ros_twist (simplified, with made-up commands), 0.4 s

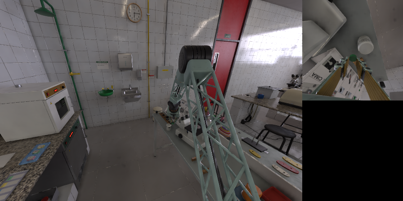R 917 -370 76, 41 -28 -87, 57 82 0, 31. Base. Camera 68 180 713, 88 -30 -37, -32 -95 0

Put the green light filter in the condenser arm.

twist: {linear: {x: -0.077, y: -0.023, z: 0.213}, angular: {x: -0.07, y: -0.07, z: -0.02}}
gripper: {position: 0.022}
cmd_vel: {linear: {x: 0.000, y: 0.000}, angular: {z: 0.000}}
